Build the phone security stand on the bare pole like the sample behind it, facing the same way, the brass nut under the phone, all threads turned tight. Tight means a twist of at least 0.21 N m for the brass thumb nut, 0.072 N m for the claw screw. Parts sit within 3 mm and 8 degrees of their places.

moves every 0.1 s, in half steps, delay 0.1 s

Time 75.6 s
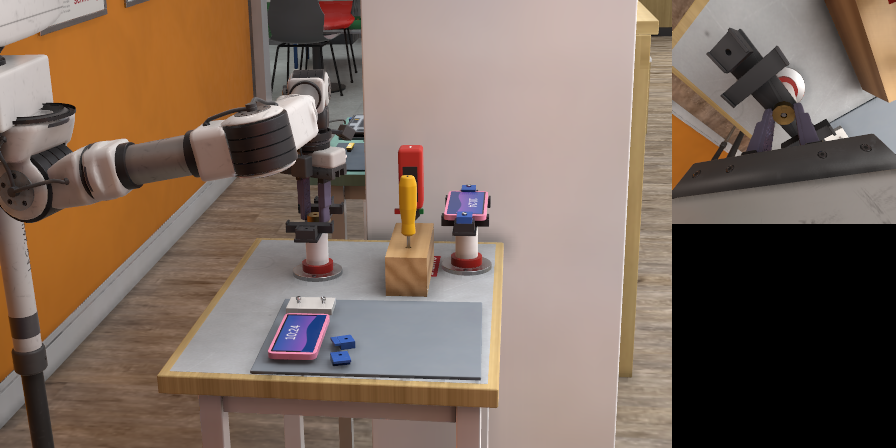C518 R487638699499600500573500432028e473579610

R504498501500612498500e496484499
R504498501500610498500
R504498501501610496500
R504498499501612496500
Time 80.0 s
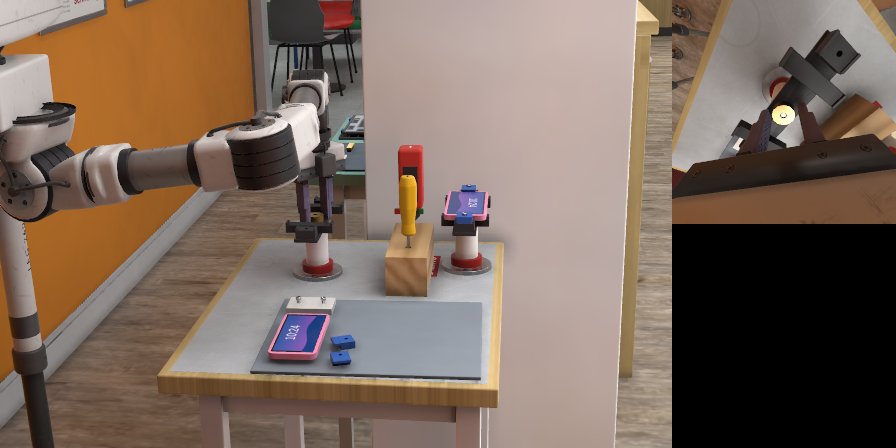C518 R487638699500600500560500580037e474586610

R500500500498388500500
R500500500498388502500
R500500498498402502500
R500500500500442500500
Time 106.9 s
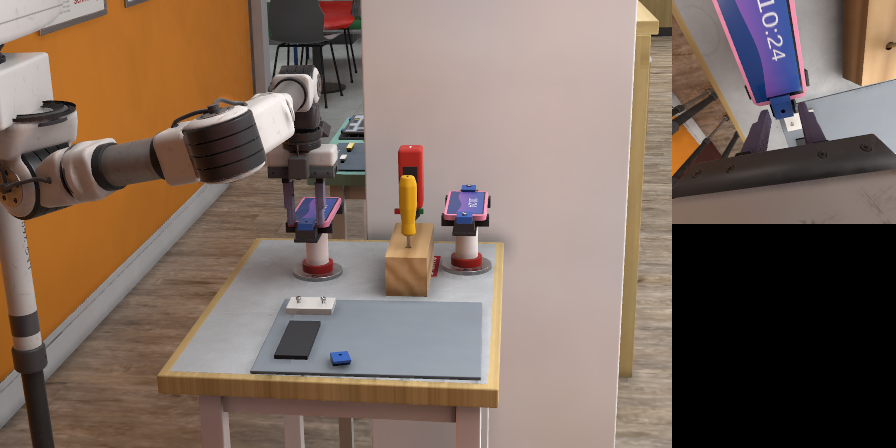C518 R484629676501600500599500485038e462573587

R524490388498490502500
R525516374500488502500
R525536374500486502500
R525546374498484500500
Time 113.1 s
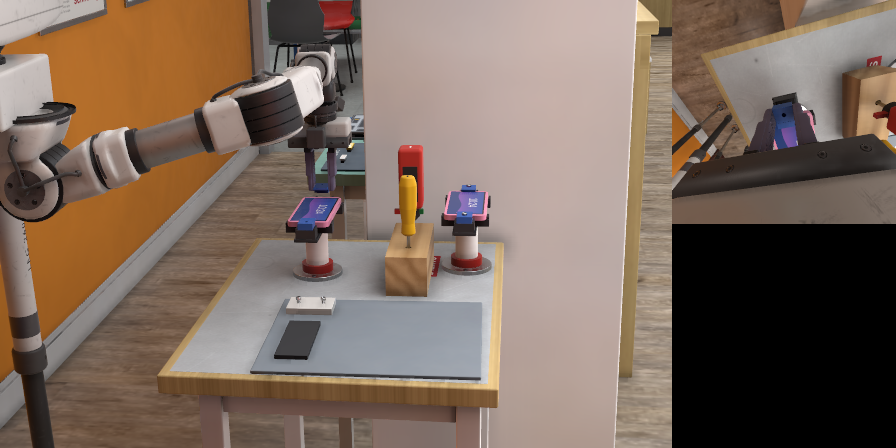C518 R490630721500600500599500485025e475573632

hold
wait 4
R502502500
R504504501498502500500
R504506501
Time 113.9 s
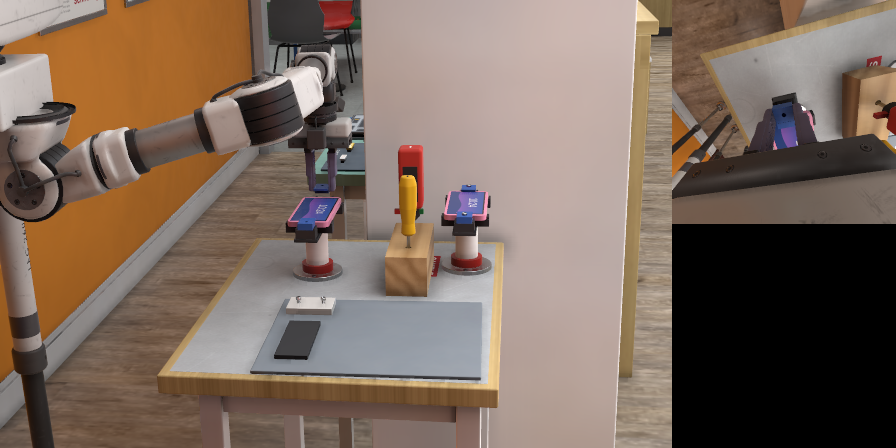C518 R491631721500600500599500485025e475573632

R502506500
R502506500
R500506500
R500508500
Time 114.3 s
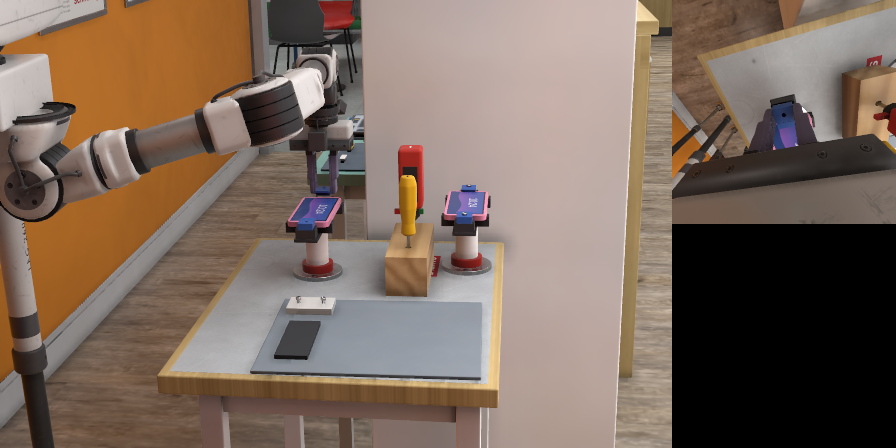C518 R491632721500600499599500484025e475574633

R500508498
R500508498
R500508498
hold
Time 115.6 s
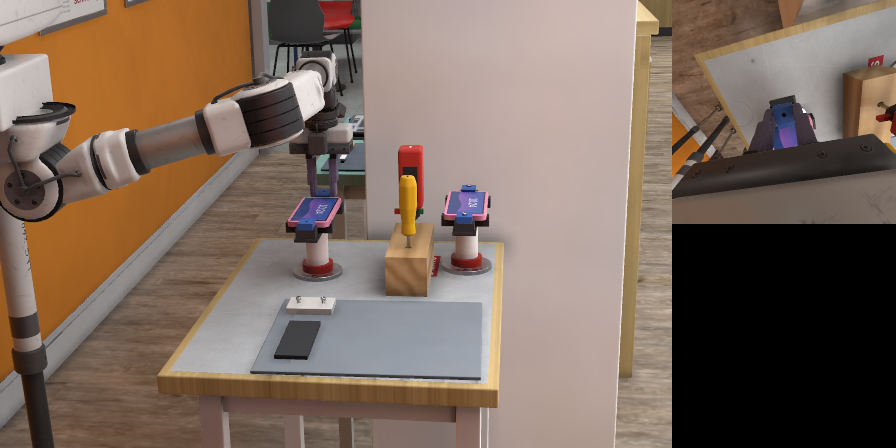C518 R491633721500600499599500484025e475574633

R498498498502498500500
hold
hold
R500504500
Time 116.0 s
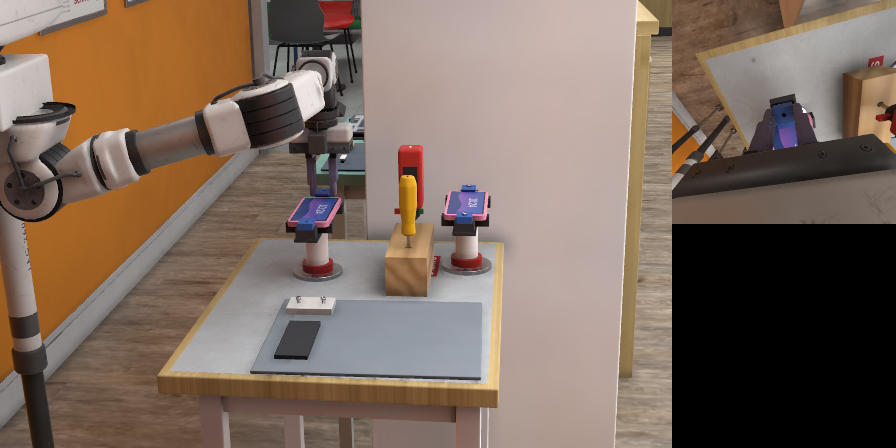C518 R491633720500600500599500485025e475574632

R500506500
R500506500
R500506500
hold
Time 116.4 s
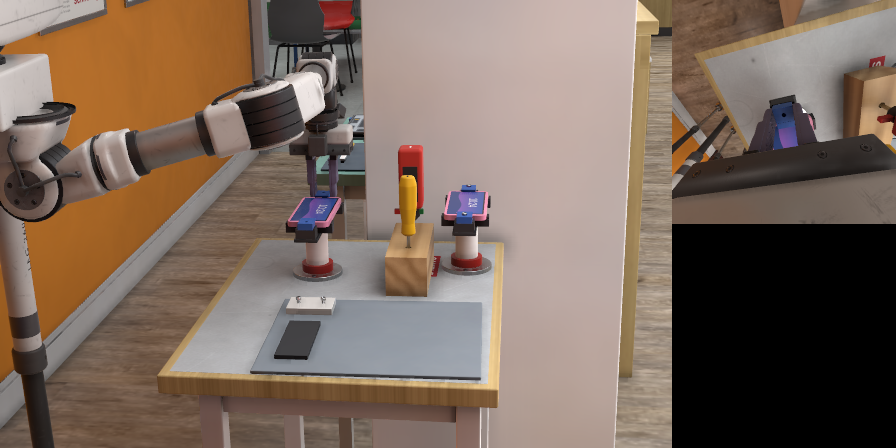C518 R491634720500600500599500485025e475575632

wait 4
R500502500500498500513
hold
hold
hold
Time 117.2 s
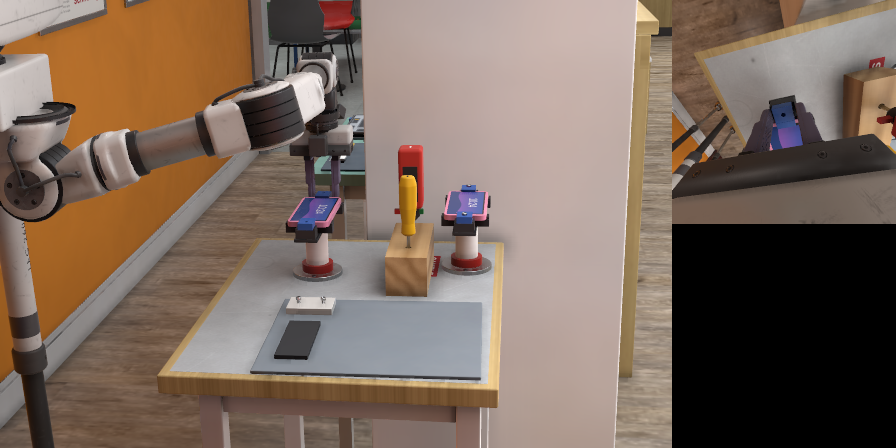C518 R491634720500600500599500486038e475575632

R500486500500502500484
R499458496
R500438471500500500500
R500434431
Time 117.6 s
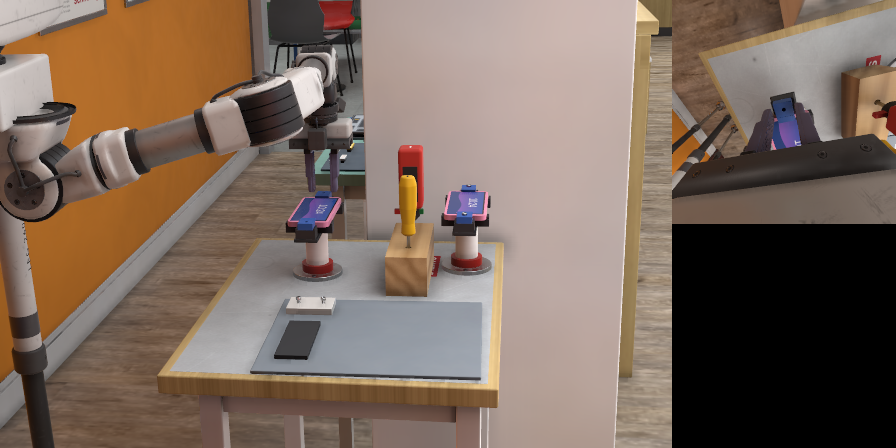C518 R491627719500600500599500486022e474572630

R502452392e486482403
R501480371
R500504365
R500518363498500502500
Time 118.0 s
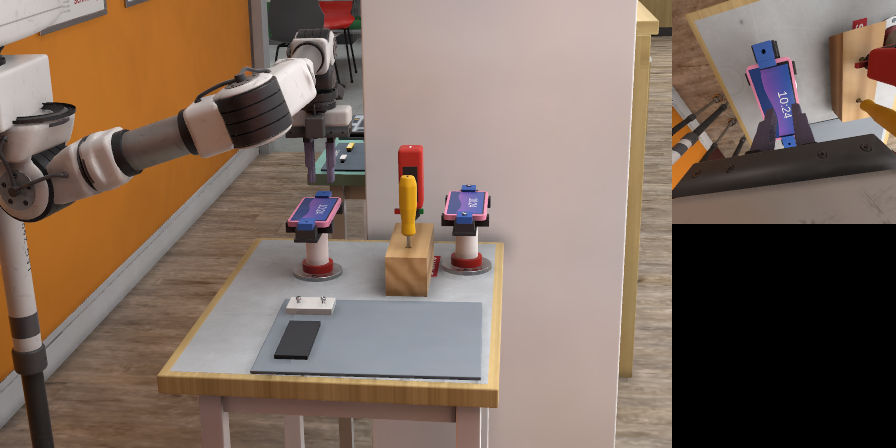C518 R491621694500600501599500486022e469570607

R502528365
R502536365
R503548372
R501564380
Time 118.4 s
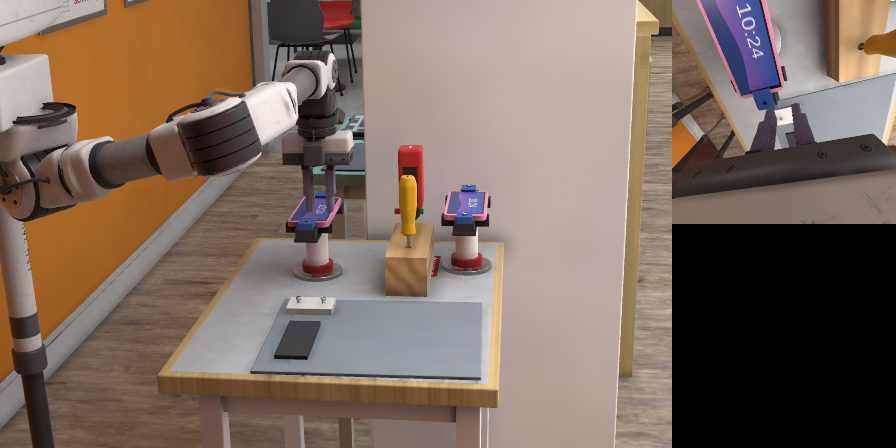C518 R490628667500600500599500486022e459574583

R500580402
R500590433498498500500
R501586465
R501568488
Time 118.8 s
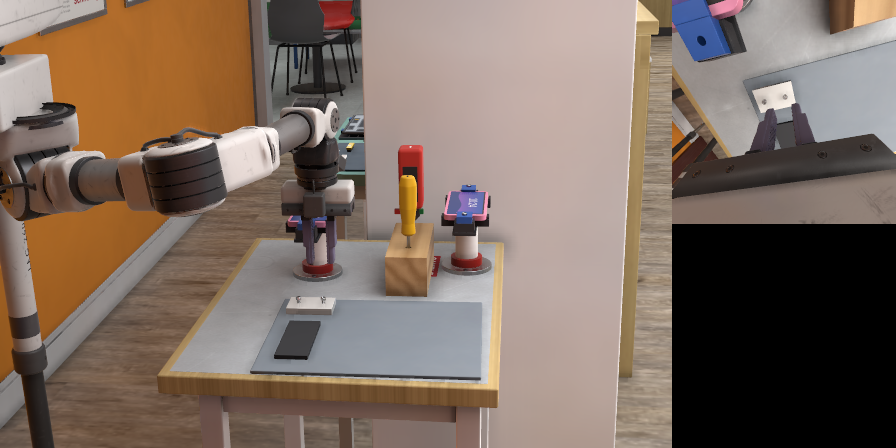C518 R490645652500600500599500487022e452583571

R500540498
R500516500
hold
hold
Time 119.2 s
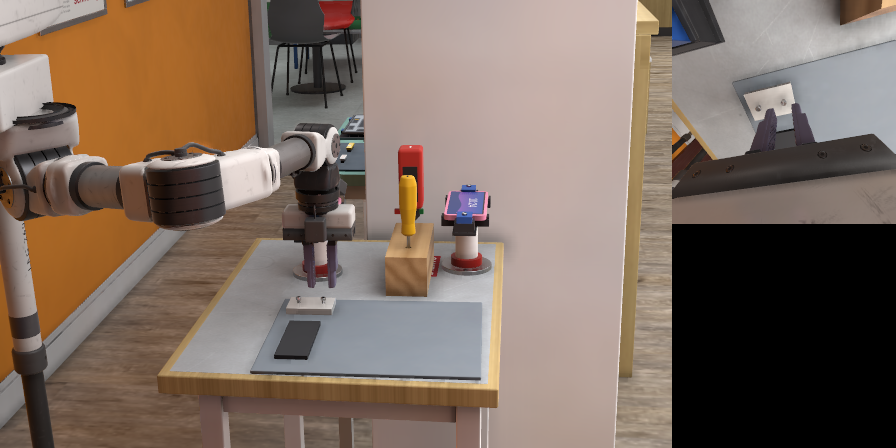C518 R490651652500600500599500487022e452586571

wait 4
R500518500
R502534500
R502538500
R500528500
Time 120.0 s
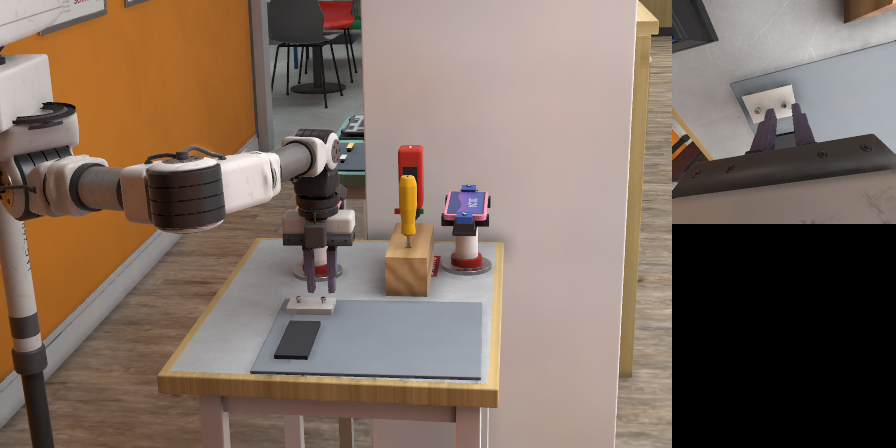C518 R490655652500600500599500487022e453588571

R500514500
hold
R500500500
R498500500500500500478
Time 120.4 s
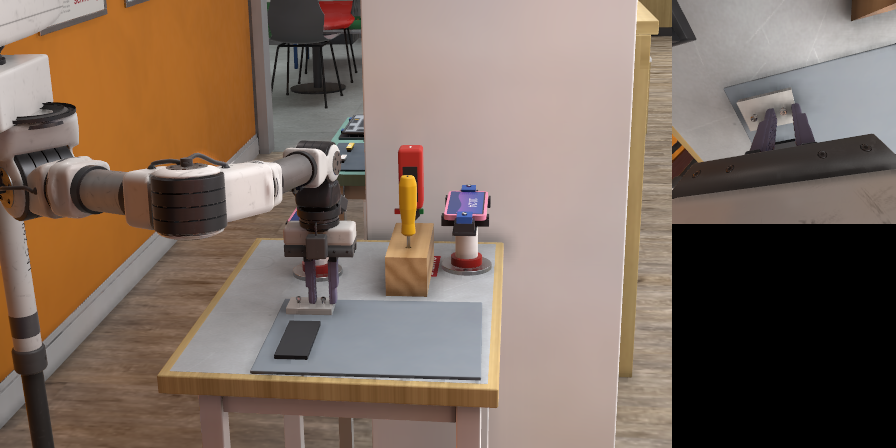C518 R490658652500600500599500487022e453589571

hold
hold
hold
hold
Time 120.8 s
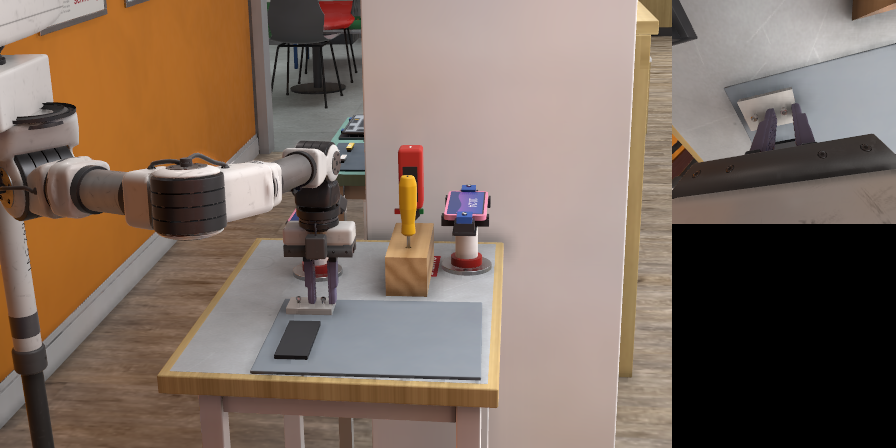C518 R490658652500600500599500487013e453589571

hold
hold
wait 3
R500482500
R500458502
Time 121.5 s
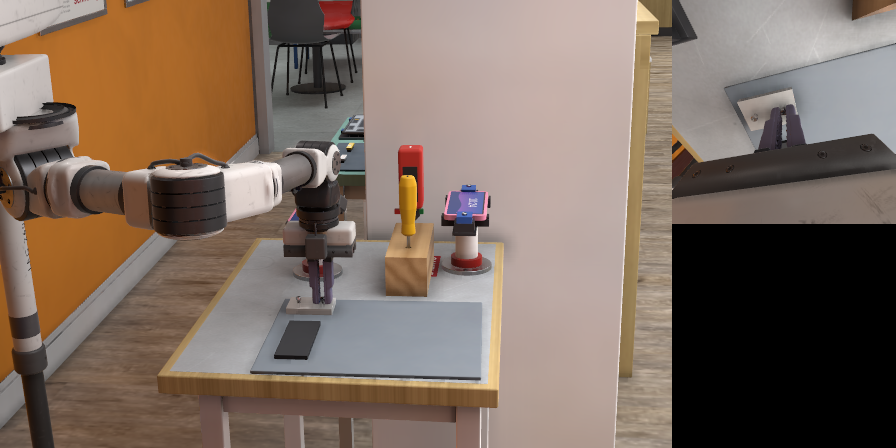C518 R490657652500600500599500487008e453589571

R498428510e501470506
R495408522e507462516
R488396549
R481396572502502502500
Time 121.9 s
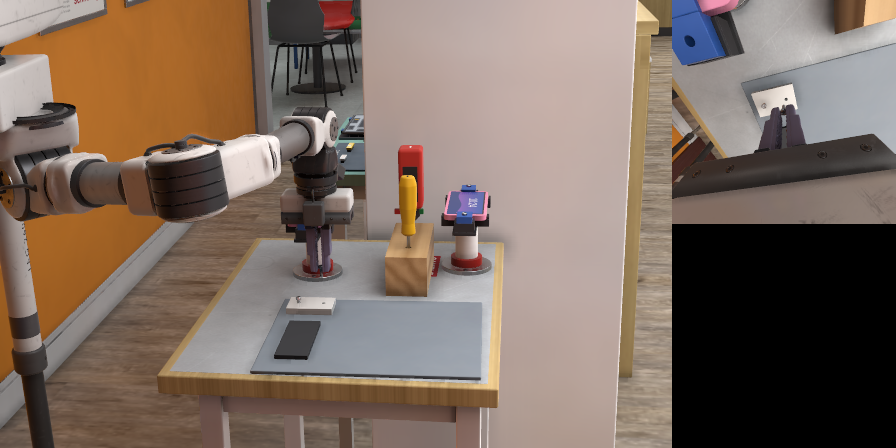C518 R489639657500600500599500486008e454580574

R476412587
R477434587
R482468566
R489496543
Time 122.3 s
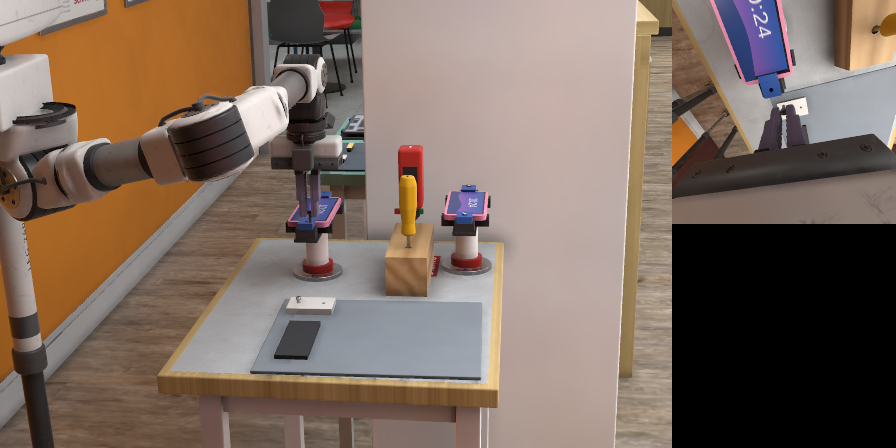C518 R485625672499600500599501486008e460573584

R494508517
R499504506
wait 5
R500502502
R497506503
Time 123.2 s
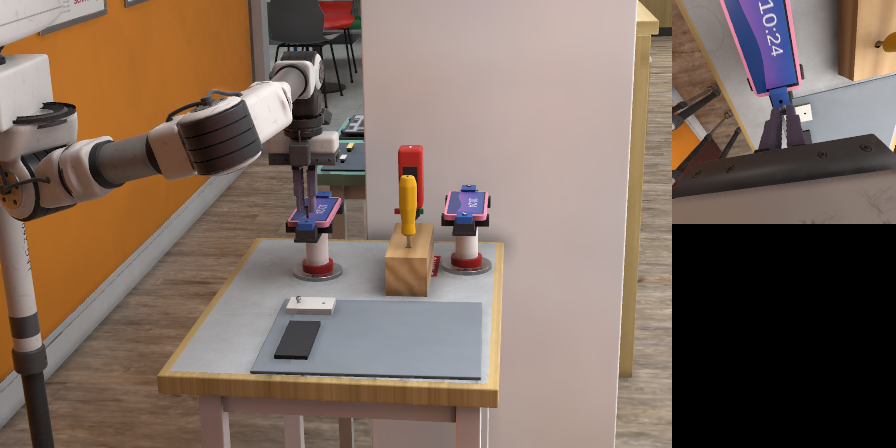C518 R484626675499600500599501486008e462572588

R495508505500500498500
R495508505
R497508503
R500508502
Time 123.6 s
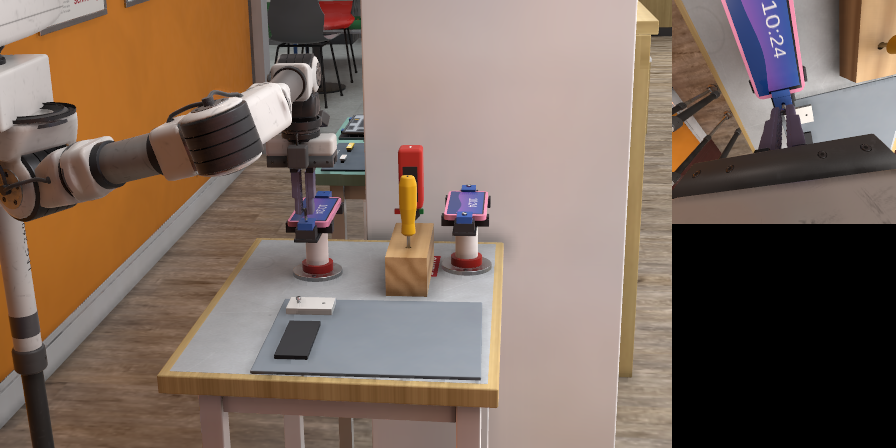C518 R483627676500600500599500486008e462573589

R500510500
R500510500
R500512500
R500510500
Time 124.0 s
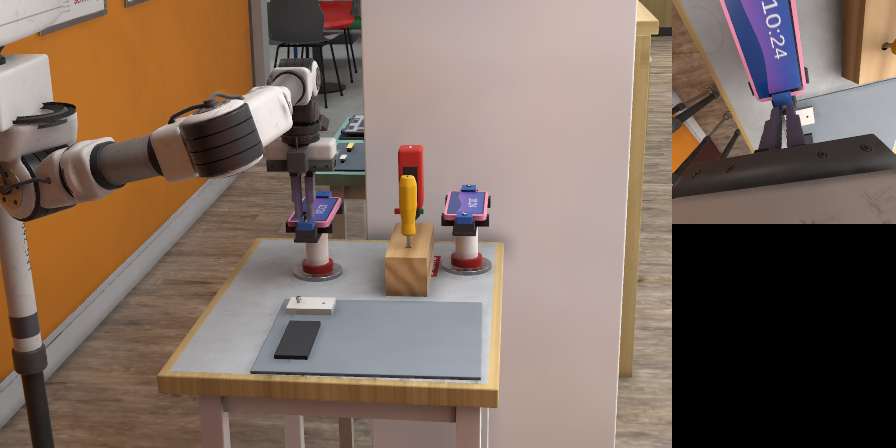C518 R483629676500600500599500486008e463574589

R500510500
R500510500498500500500
R500508500
R500500500500500500500
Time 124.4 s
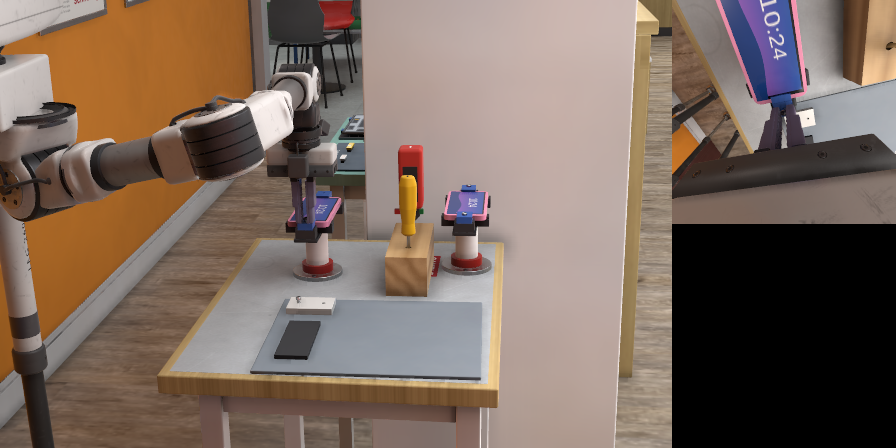C518 R484631676500600500599500486008e463574589

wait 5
R498500500500500500514
hold
hold
hold
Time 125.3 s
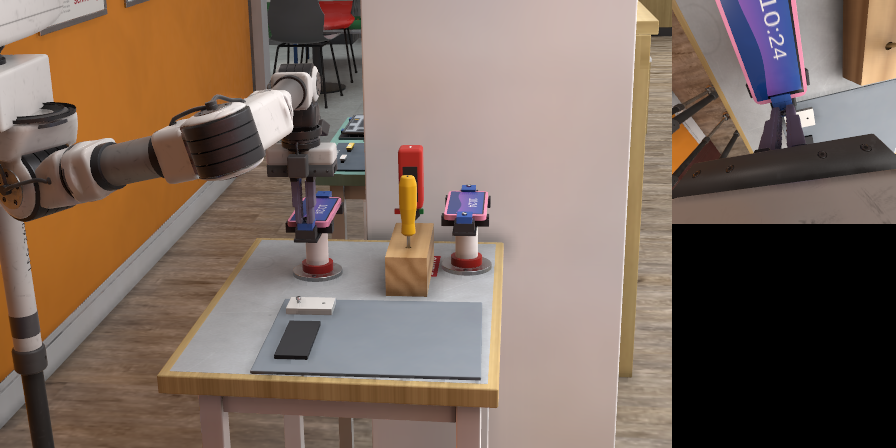C518 R484631676500600500599500486008e463574589

hold
hold
R500494498
R499476494
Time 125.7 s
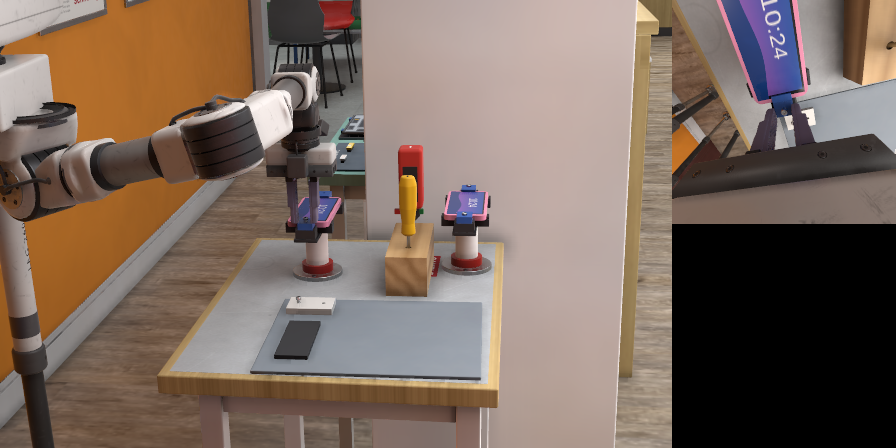C518 R483631676500600500599500486022e463574589

R496470479500506500500
R491496445500518500500
R487532416500530500500
R487558405500538500500
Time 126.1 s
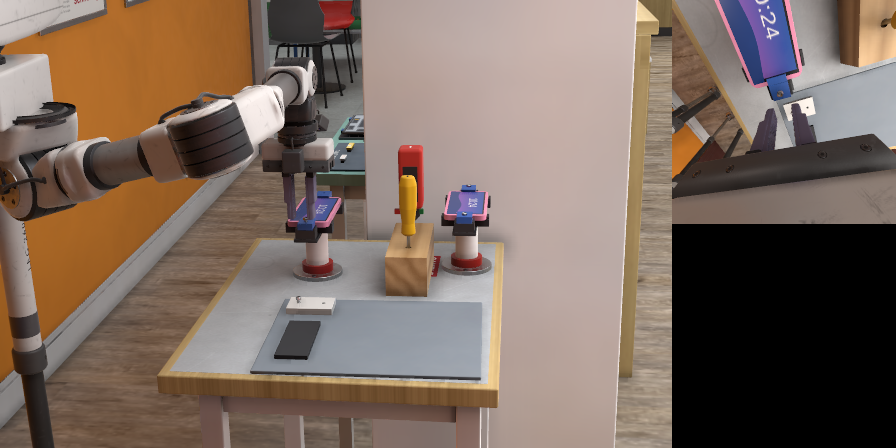C518 R482630666501600500597499474022e457573580

R489572418500542502500
R492578443500542502500
R496574469500540500500
R499556487498532500500
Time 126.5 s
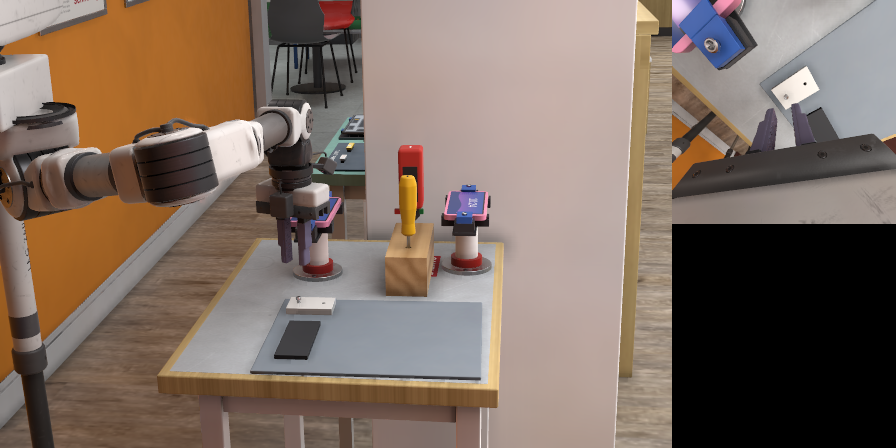C518 R480645654500600500585500447022e449579569

R501538496498524500500
R500518500500512500500
hold
hold
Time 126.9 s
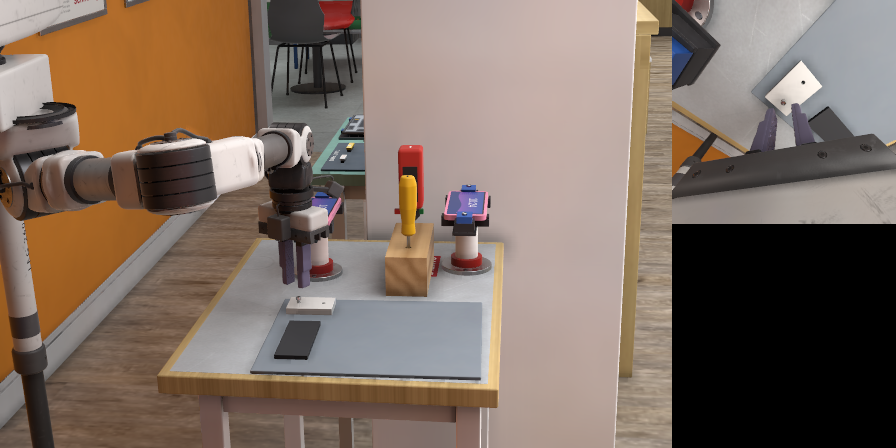C518 R479650653500600500579500438022e450580569

hold
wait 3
R500518500
R502536500
R500540500
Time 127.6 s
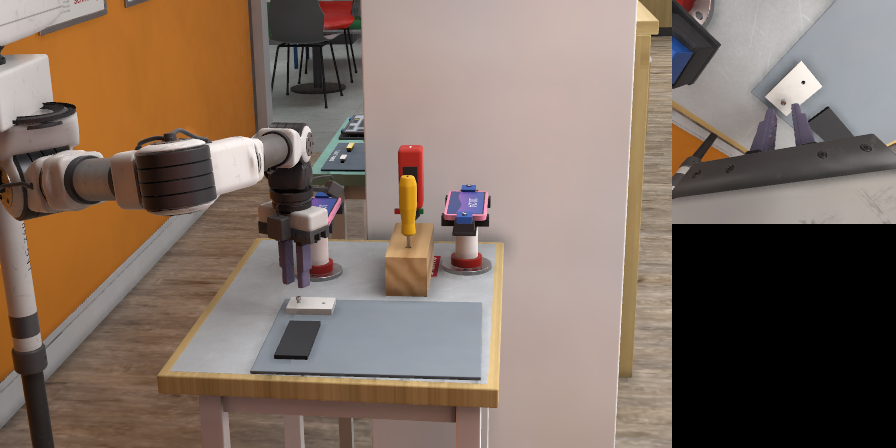C518 R479652653500600500579500438022e450582570

R500530500500500498500
R500518500
R500506500
hold
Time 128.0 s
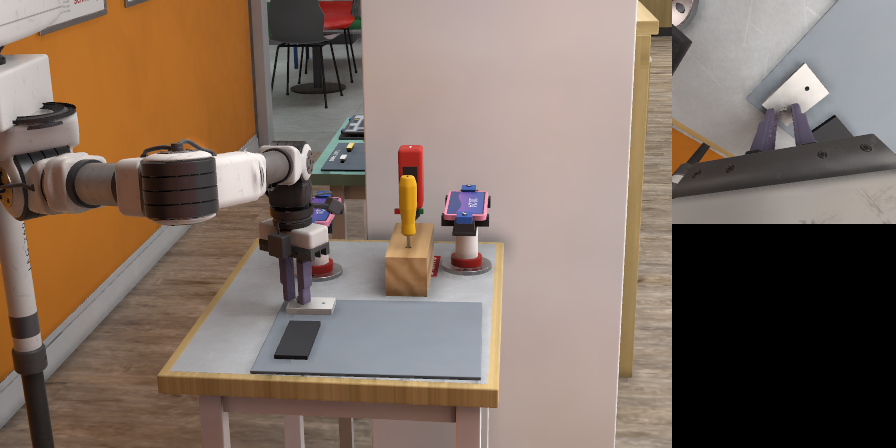C518 R479658654500600500579500439022e450584569

R500500500500500500478
hold
R500500500
hold
hold
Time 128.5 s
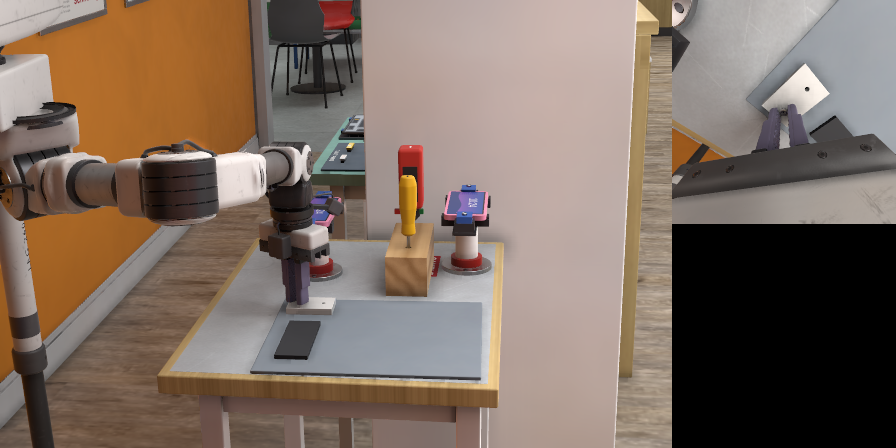C518 R479658654500600500579500439008e450584570

hold
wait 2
R500482500
R500460500
R499430504
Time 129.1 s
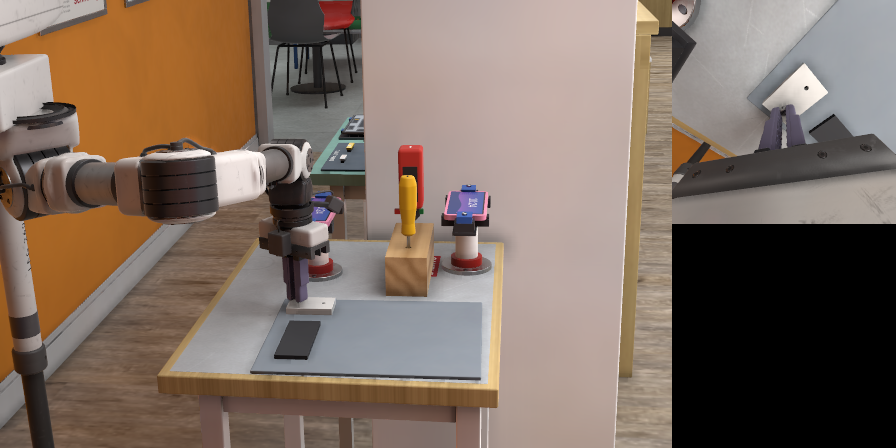C518 R480655654500600500579500439008e450583569

R500410508e496464507
R504390521
R504382538
R507388563
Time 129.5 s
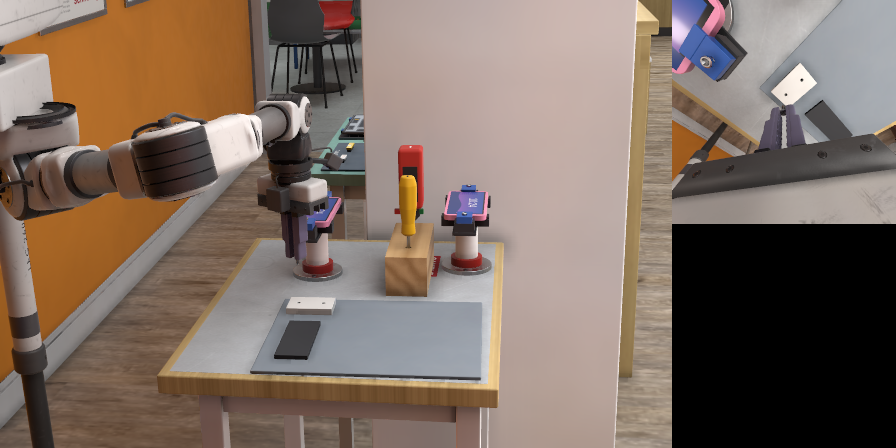C518 R480636656501600500579499438008e449576571

R511404584
R514434607
R517462622502500500500
R517488630
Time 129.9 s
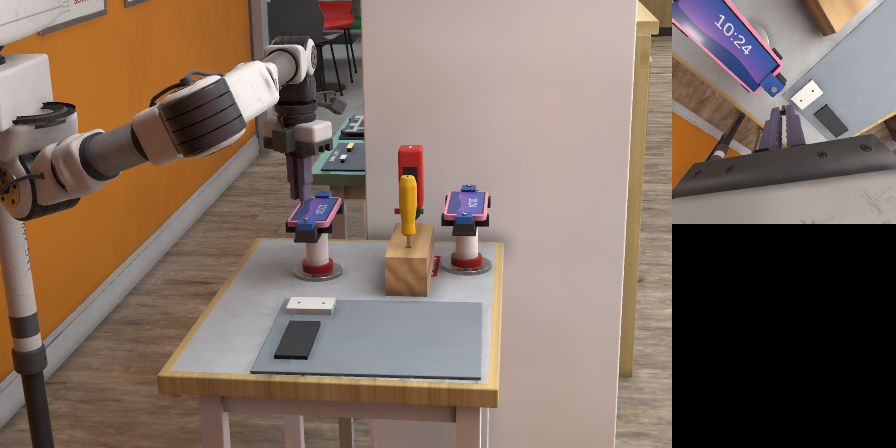C518 R483619674500600499579499438008e457565585

R517504630502502500500
R517514630
R520518629
R518522618
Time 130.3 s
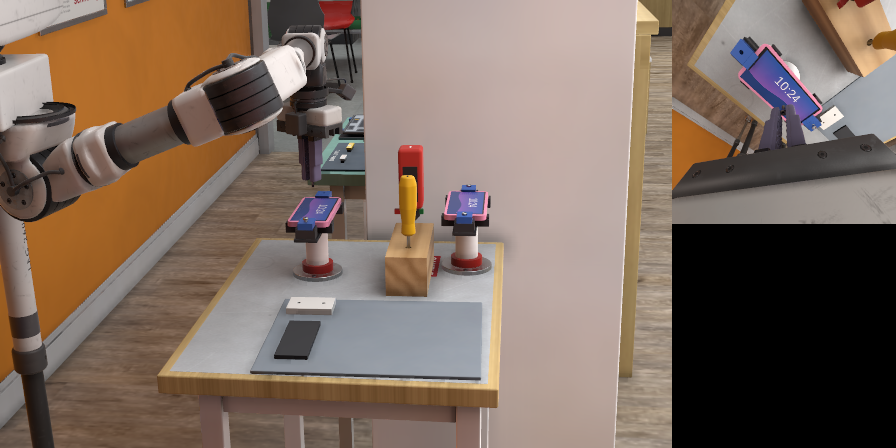C518 R488620704499600500578500438008e470564616

R515524601
R510528568
R507530536
R503520513
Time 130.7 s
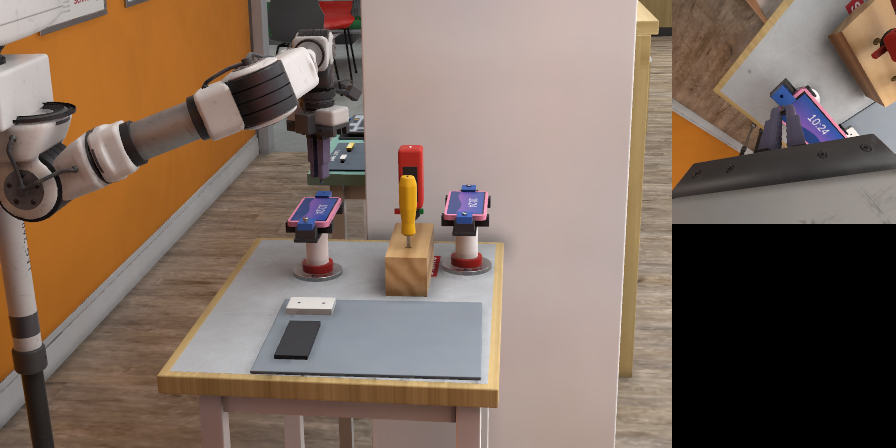C518 R490625720499600500578500438008e473567631

hold
hold
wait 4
R500504500
R502508500
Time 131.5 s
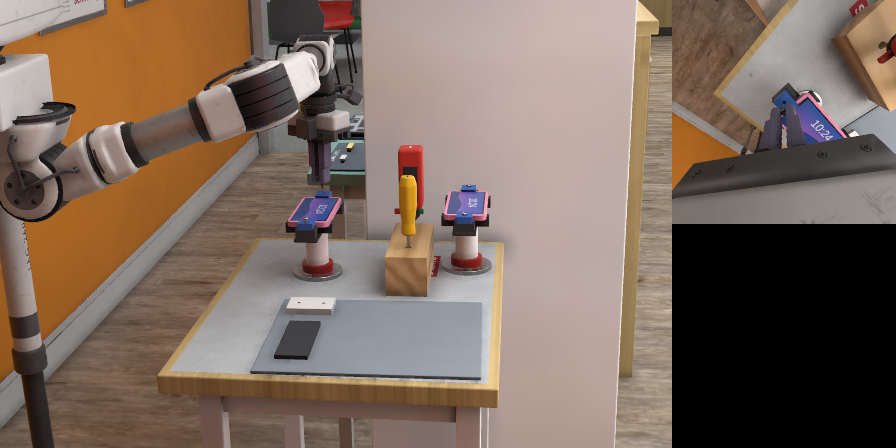C518 R490626720500600500578500438008e473568632

R502510498
R500510498
R500510500
R500512500
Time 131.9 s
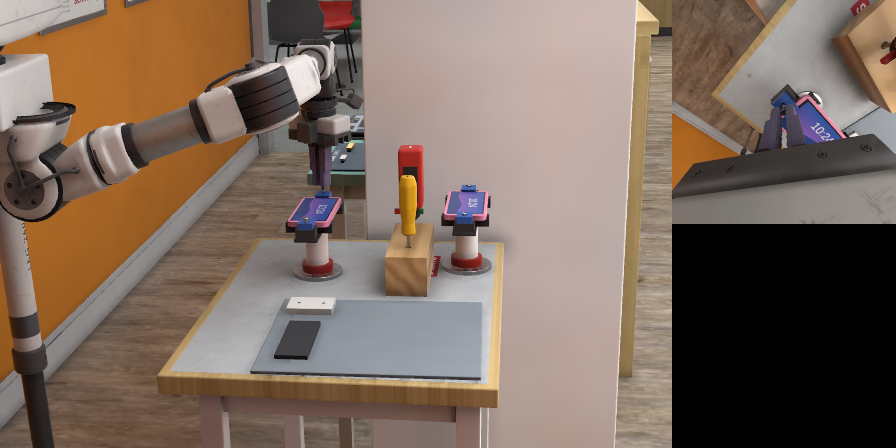C518 R490628720500600500578500438008e473569631

R500512500
R500512500
R500510500
R500510500
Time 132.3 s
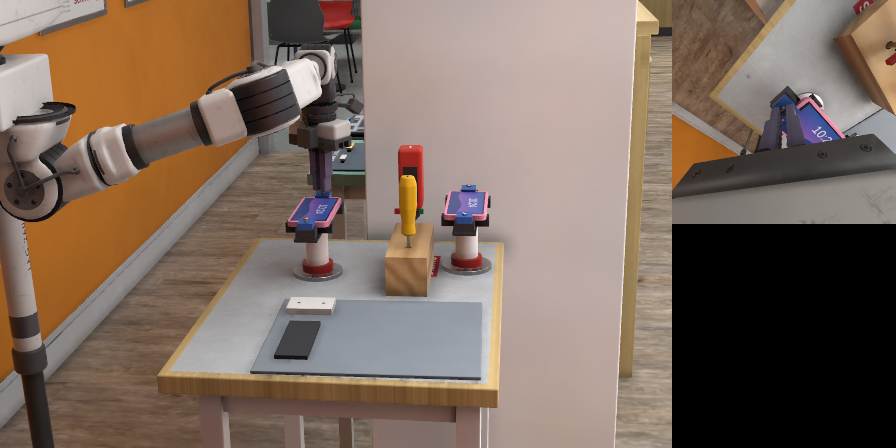C518 R490631720500600500578500438008e474570631

R502510500
R502512500
R500500500
hold
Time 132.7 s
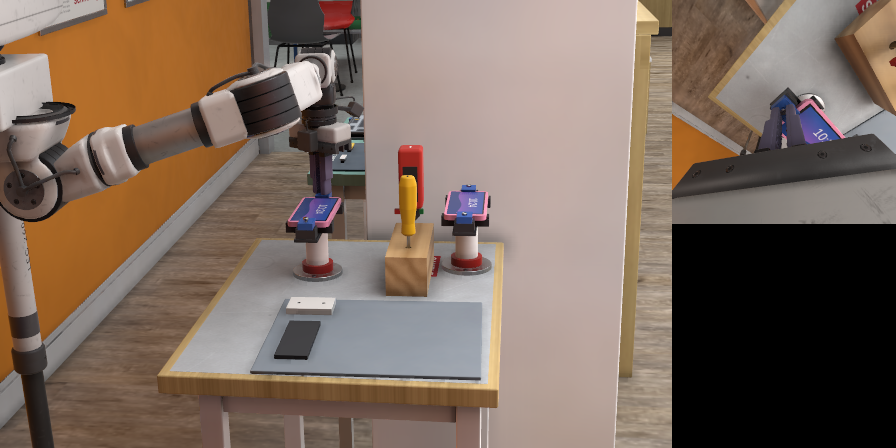C518 R490632720500600500578500438008e474570632

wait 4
R500500498500500500514
hold
hold
R502500498500500498500
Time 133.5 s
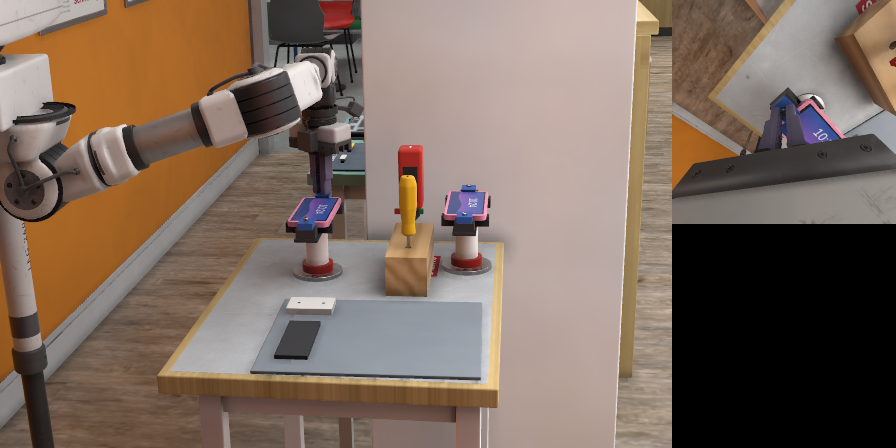C518 R490632720499600500578500438013e474570631

R502500500500500498540
R500482500
R500456500500498500500
R509422496500492500500
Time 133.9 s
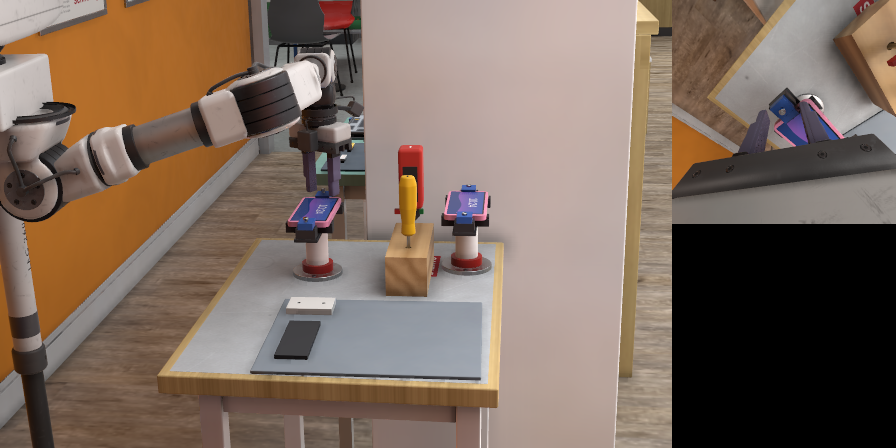C518 R491629720500600500578500438057e473568631

R523396488500482500500
R550390478498474500500
R576404467498470500500
R599430459500468500500
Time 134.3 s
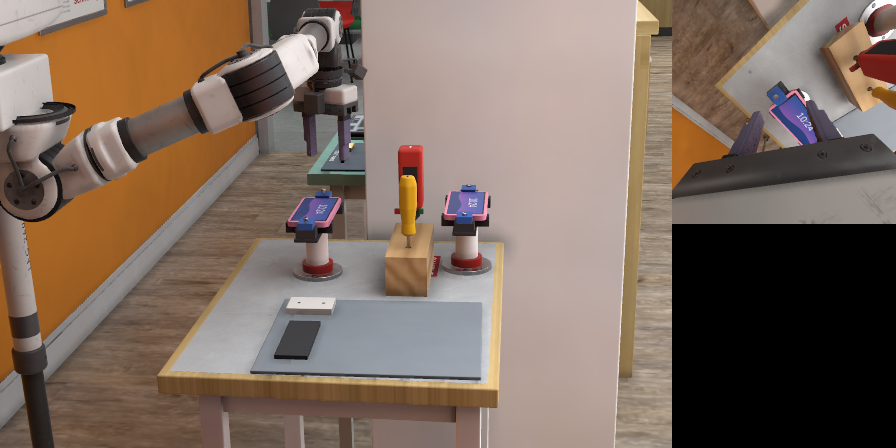C518 R498609717501600500586499449060e471562632

R612452452500466500500
R613472450498466500500
R606484455498466500500
R581496466500472498500
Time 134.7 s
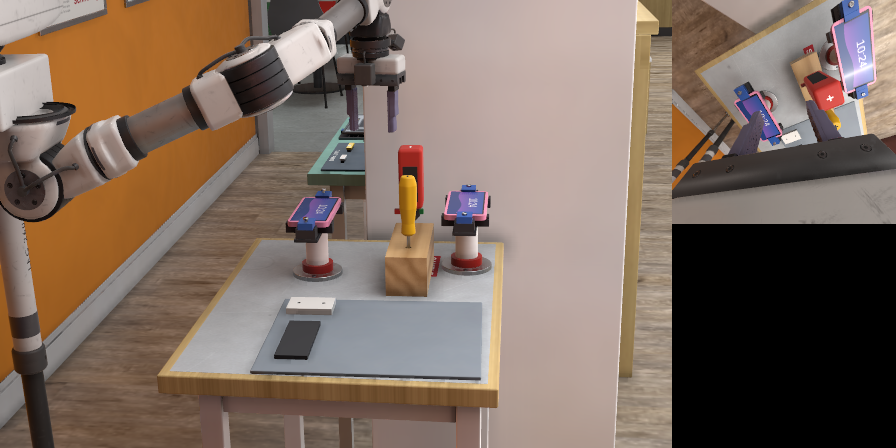C518 R520600707500600500596500471060e471563635

R551512480500478498500
R526516491498486498500
R509510498
hold
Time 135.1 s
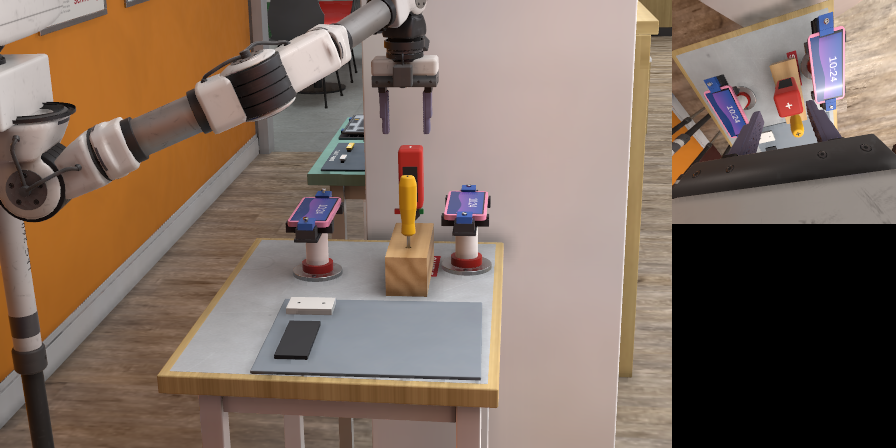C518 R530601703500600500599500485060e472565637

R500500500
hold
hold
hold
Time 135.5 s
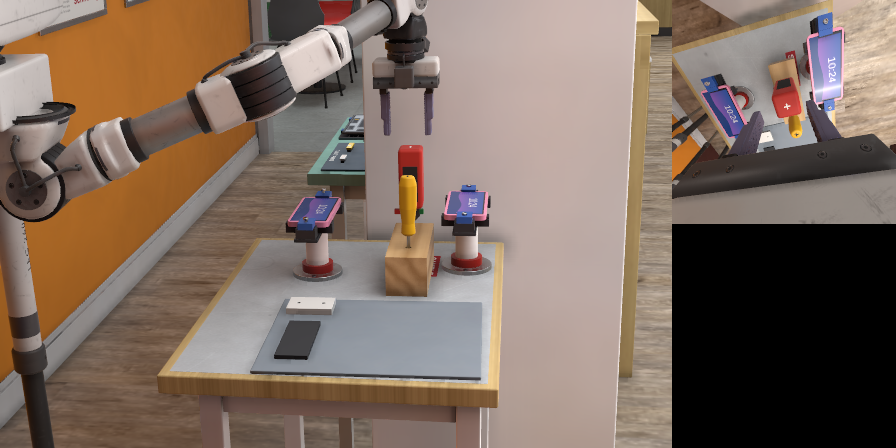C518 R530601703501600500599499485060e472565637

hold
R503520495500498500500
R508540491500496502500
R508558491500496502500
R502564498
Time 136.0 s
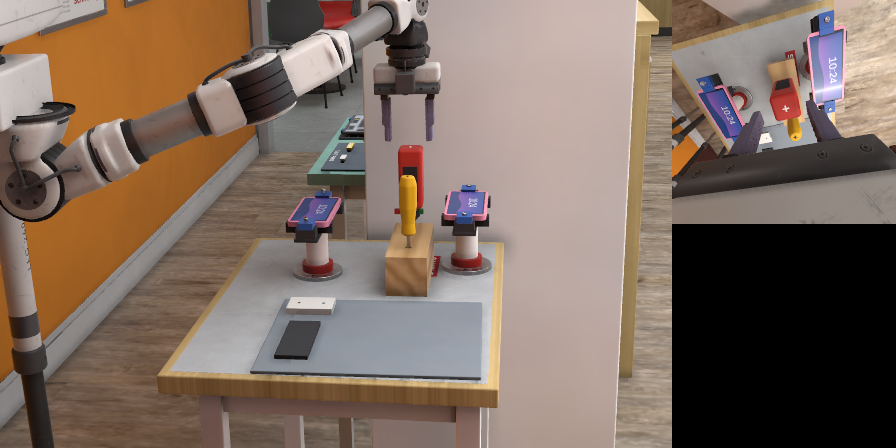C518 R531607702500600500599500486060e473568635

R500564500
R500562500
R502552498
R500538500
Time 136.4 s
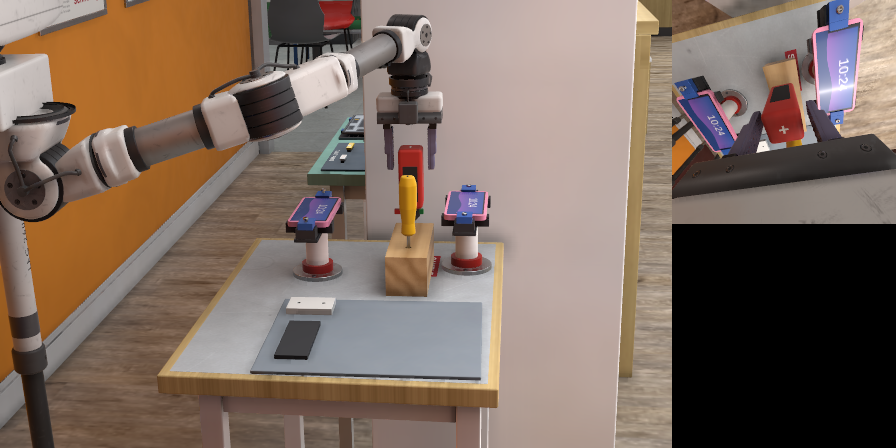C518 R530618702500600500599500487060e474572633

R500518500
R500506500
hold
hold
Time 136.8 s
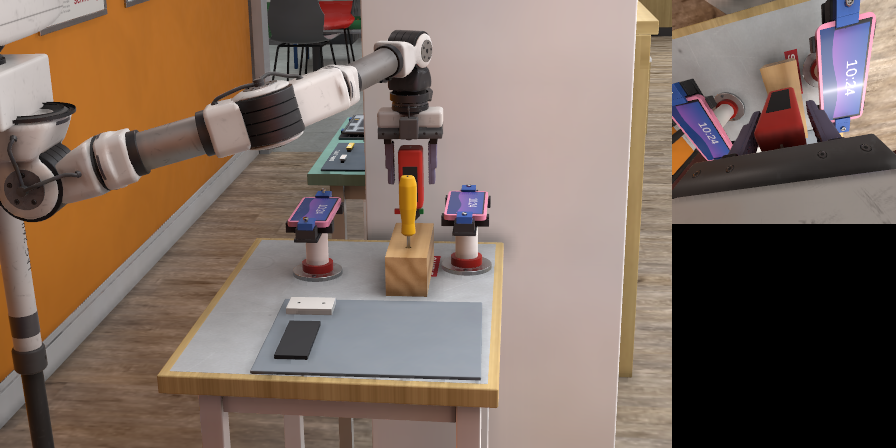C518 R531623701500600500599500487060e475575632

R500500500500500500460
R500500500500500500460
R500500500500500500460
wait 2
R500500500500500500460
R500500500500500500490
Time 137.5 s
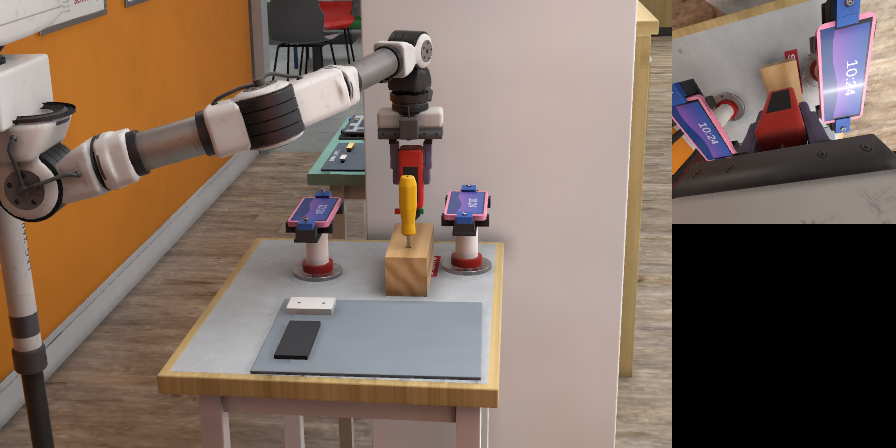C518 R531623701500600500599500487042e475575632

R500500500500500500490
R500486500500500500490
R500458500
R498426502
R498404502
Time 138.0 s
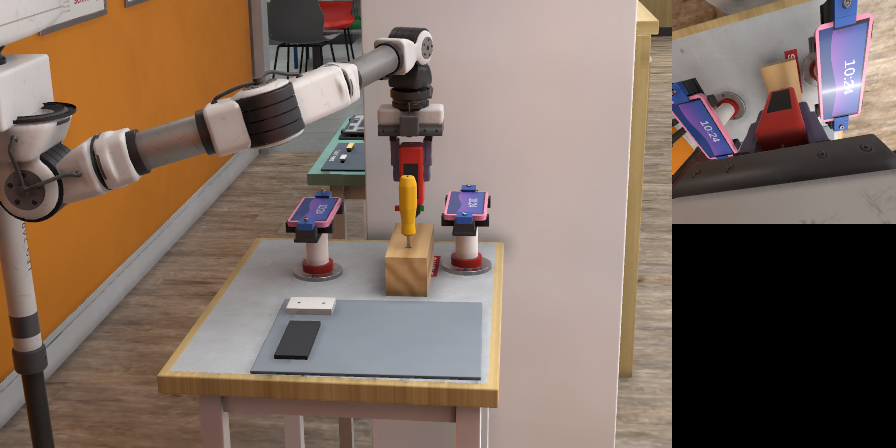C518 R531618701499600500599501487042e474571633

R479404492500498498500
R450412473500496500500
R418428454500492500500
R396444441500486500500
